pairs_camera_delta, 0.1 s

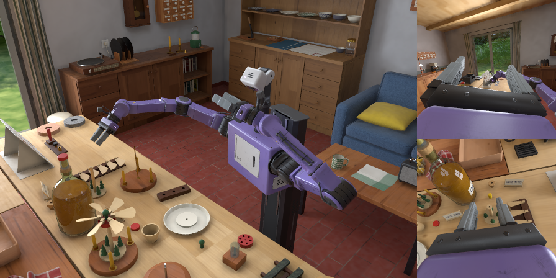R -558 9 1750, -57 80 -19, -69 -34 64, 44. L 48 -156 1327, -82 -51 26, 40 -18 90, 94. Base. Camera 1852, -1 -88 -47

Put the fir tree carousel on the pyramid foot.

R: position x=+2 y=+38 z=+20 rotation rx=-0.1 ry=+0.0 rz=-0.1 | L: position x=+0 y=+0 z=+0
